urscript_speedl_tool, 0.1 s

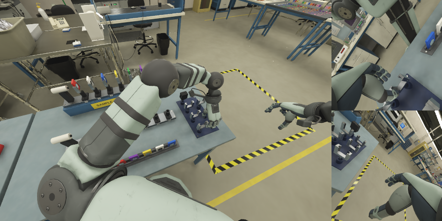R 469 406 254, 0 100 -1, -2 1 100, 73, tips 12 -3 104, 20 82 105, 5 82 105, -9 34 56. L 197 473 283, -3 99 14, -25 -15 96, 34, tips 13 -16 105, 18 -63 106, 3 -63 105, -10 -64 102. Base. Head 20 54. Camera 597, 0 81 59, 100 0 0

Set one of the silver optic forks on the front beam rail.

speedl(in_tool([0.000, 0.000, 0.000, 0.00, 0.00, 0.00]), a=5) # right
rq_move(24) # right
set_thumb([0.000, 0.000, 0.000]) # right
set_index([0.000, 0.000, 0.000]) # right
set_middle([0.000, 0.000, 0.000]) # right
set_ring([0.000, 0.000, 0.000]) # right
speedl(in_tool([0.022, -0.014, 0.106, 0.00, 0.00, 0.09]), a=5) # left
rq_move(148) # left
set_thumb([0.000, 0.000, 0.000]) # left
set_index([0.000, 0.000, 0.000]) # left
set_middle([0.000, 0.000, 0.000]) # left
set_ring([0.000, 0.000, 0.000]) # left
set_base([0.000, 0.000, 0.00])
set_head([0.00, 0.00])
